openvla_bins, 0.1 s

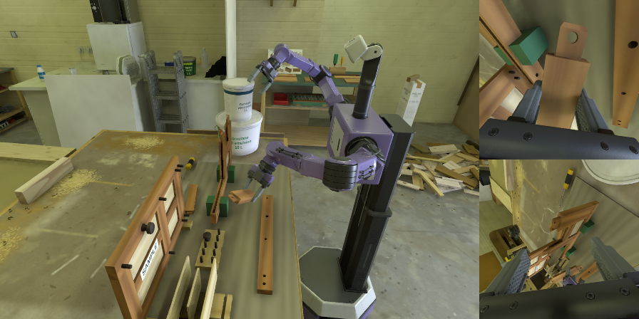R 83 -373 1439, -62 78 5, 59 43 68, 94. L 35 146 1164, -54 83 16, 76 55 -34, 50. Base. Camera 866, 0 -86 -51

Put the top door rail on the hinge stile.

128 128 128 128 128 128 255 119 126 122 121 130 140 108 128 128 128
